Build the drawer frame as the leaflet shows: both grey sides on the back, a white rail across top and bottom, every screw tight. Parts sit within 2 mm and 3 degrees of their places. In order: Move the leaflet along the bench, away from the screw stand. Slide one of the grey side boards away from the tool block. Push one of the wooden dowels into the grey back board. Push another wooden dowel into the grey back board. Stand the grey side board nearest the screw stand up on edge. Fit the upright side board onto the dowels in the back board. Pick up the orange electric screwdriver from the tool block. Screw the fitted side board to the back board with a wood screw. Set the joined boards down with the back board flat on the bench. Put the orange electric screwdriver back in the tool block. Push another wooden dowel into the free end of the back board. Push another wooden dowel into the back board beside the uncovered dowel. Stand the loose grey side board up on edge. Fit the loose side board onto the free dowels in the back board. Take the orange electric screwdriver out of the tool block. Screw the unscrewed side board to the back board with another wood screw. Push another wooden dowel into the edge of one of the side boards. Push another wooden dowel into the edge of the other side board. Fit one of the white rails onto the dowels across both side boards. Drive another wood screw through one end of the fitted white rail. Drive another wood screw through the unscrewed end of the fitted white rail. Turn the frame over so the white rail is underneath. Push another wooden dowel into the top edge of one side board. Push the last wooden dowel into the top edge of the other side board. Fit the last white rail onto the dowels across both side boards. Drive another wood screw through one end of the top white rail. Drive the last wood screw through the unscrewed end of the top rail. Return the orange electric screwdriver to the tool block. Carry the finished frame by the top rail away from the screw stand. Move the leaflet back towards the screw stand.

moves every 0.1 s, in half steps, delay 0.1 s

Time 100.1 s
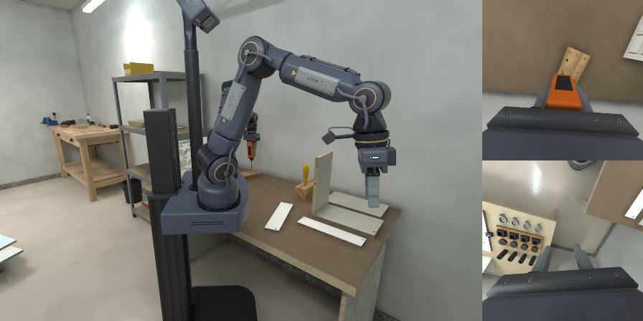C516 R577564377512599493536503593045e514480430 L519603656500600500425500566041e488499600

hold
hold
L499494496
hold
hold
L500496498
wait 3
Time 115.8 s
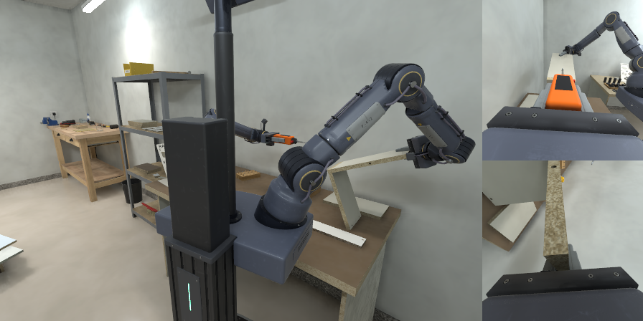C516 R661564483488527596473406523017e607499417 L564563562574500433433500426042e467535550

R549542453516502517500 L571560433
R535534467514502515500 L557580446
R528530474511502512500 L544586456
R526530475511500512500 L538570461
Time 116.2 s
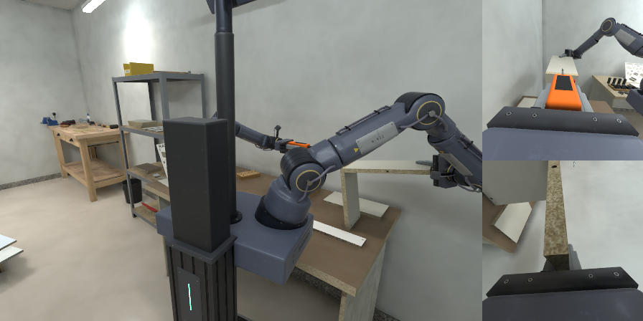C516 R673573473486513598488401511017e619517414 L580573549574500433433500426042e476540550

R525532477511500512500 L536540463
R523530478510502510500 L538514461
R520528481510502510500 L533500466
R515522486507500507500 L525498474
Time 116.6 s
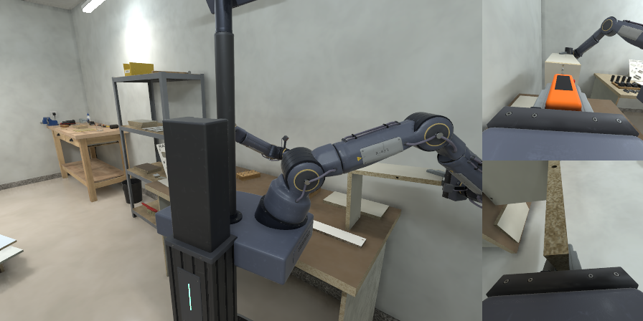C516 R679580467485504599496400503017e625530411 L589584541574500433433500426042e483547550

R507512493506500503500 L510498485
L500496494
R494498503
hold
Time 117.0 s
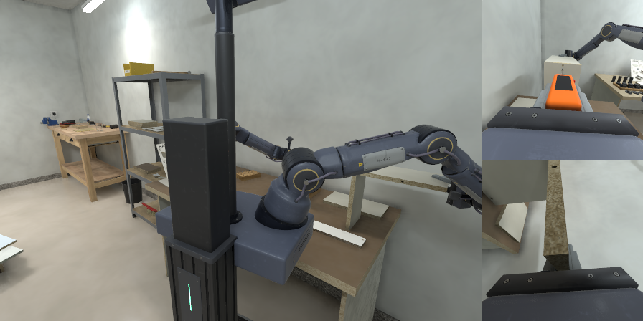C516 R682583465485500599500400500017e627537410 L593584537574500433433500426041e485547549

hold
hold
hold
L496498501
hold
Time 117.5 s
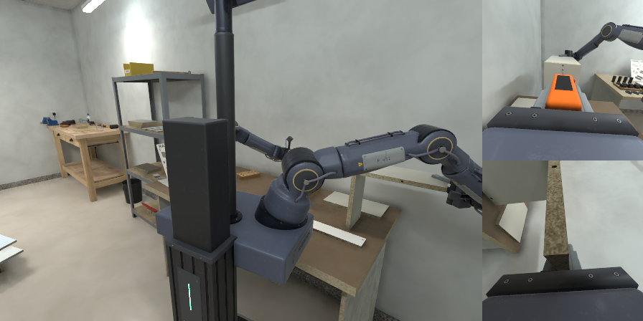C516 R682583465485500599500400500017e627537410 L593584537574500433433500426041e485547549

hold
L496496498
hold
hold
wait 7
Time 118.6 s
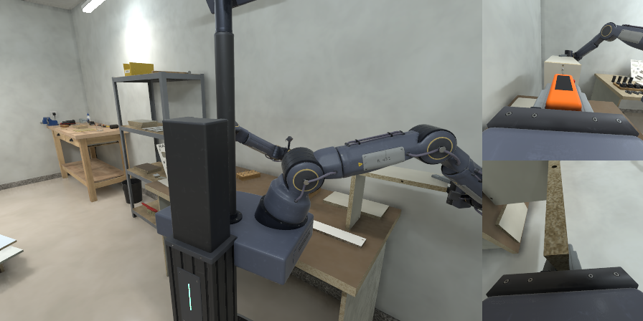C516 R682583465485500599500400500017e627537410 L593584537574500433433500426041e485547549

L506492489
L515488481
L518488478
L513492482
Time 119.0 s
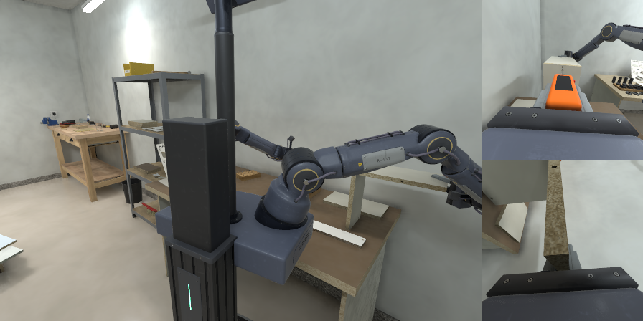C516 R682583465485500599500400500017e627537410 L595583535574500433433500426041e486546548

L512494483
L515496483
R494498505 L516496482
R491498508 L516496482
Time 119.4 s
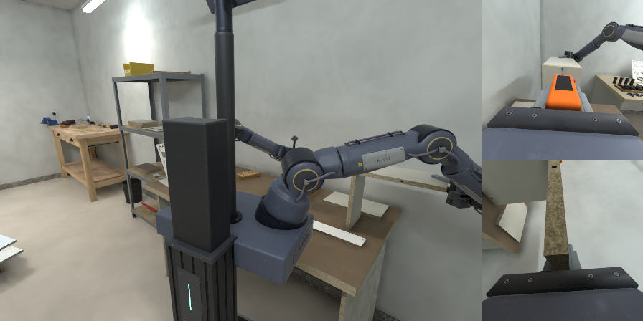C516 R682583465485500599500400500017e627537410 L599582531574500433433500426041e489546548

R487498512 L515496483
R484498515 L515498481
R484498518 L515496478
hold
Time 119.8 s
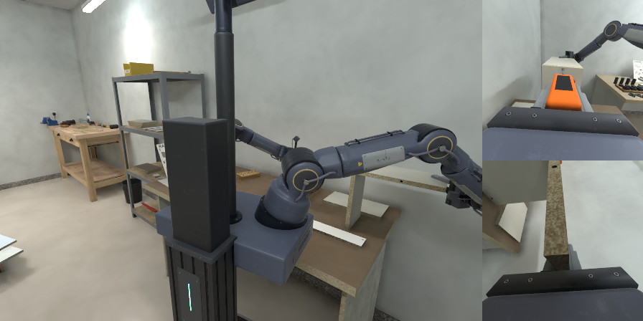C516 R681583465486500599500400500017e627536410 L600583531575500433433500425041e490546547

hold
hold
hold
hold
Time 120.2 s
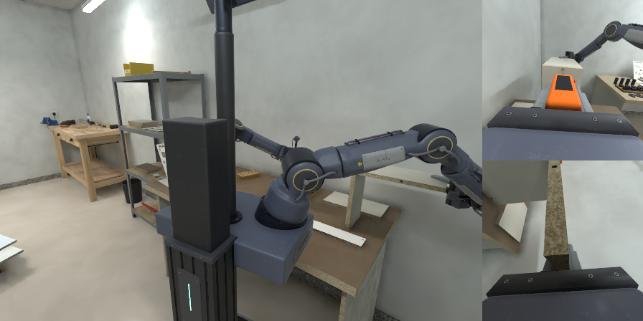C516 R681583465486500599500400500017e627536410 L600582531574500433433500426041e490546547

L516496476
L519496474
L522496471
R484496521 L521496469
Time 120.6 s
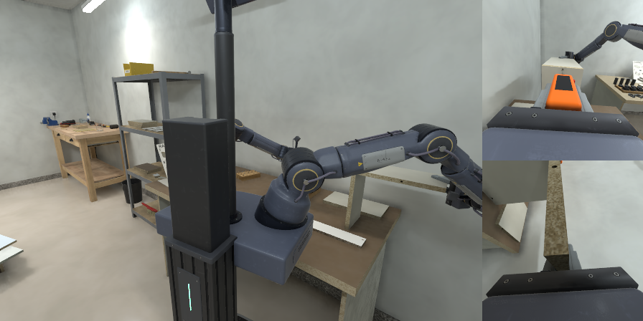C516 R681583465487500599500400500017e627536409 L601582530574500433433500426041e491547547

L521496469
L519496468
L521496467
L521496467
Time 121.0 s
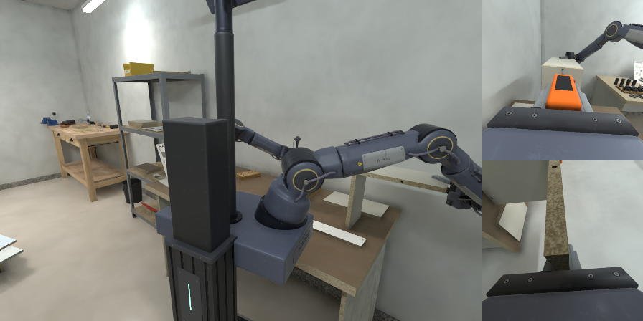C516 R682583464487500599500400500017e627536409 L602582530575500434434500425041e491547547

L521496467
L521496467
L521496467
L521496467
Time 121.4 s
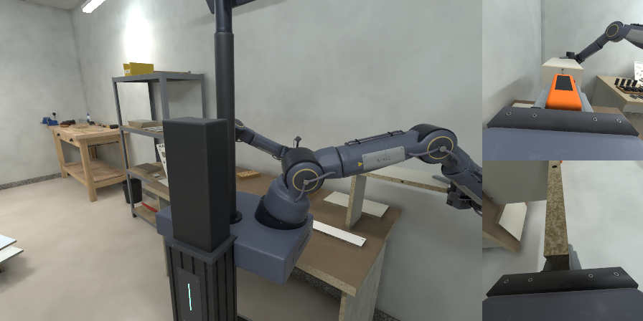C516 R682583464488500599500400500017e627536409 L602582529575500434434500425041e492547547

L521496467
L521496467
L522496465
hold
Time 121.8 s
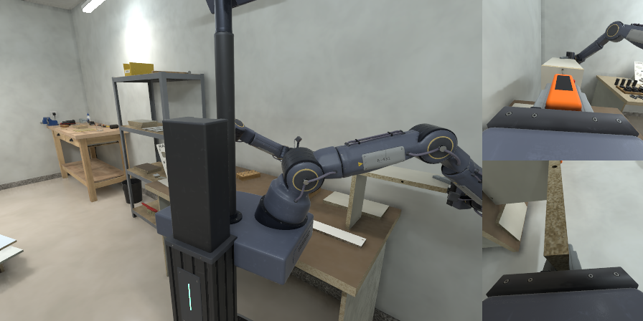C516 R682583464488500599500400500017e627536409 L603582529575500434434499425041e492547546

hold
L519496465
L521496464
hold
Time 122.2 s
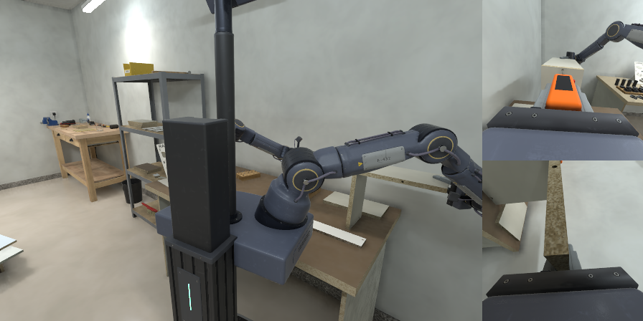C516 R682583464488500599500400500017e627536409 L603583529575499434434499425041e492547546

hold
L521496464
hold
hold
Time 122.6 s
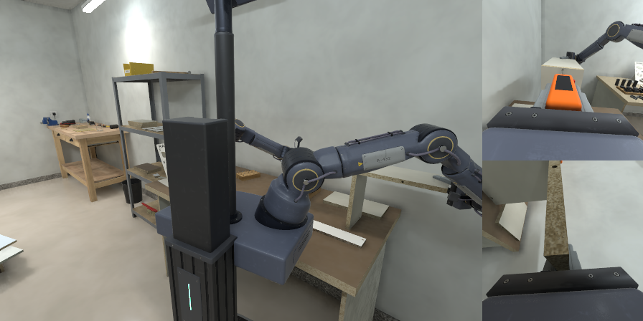C516 R682583464488500599500400500017e627536409 L603583529575499434434499425041e492547546

L521496464
hold
hold
L521496464
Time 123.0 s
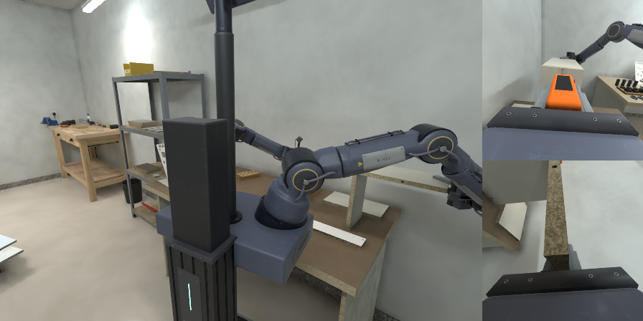C516 R682583464488500599500400500017e627536409 L604583528575499434434499425041e493547546

hold
hold
L521496464
hold
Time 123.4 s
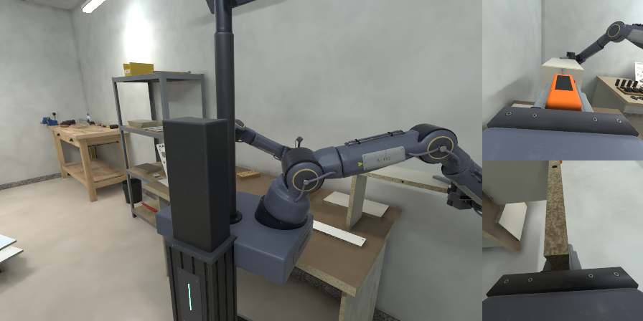C516 R682583464488500599500400500017e627536409 L604583528575499434434499425041e493547546

L521496464
hold
L521494464
hold
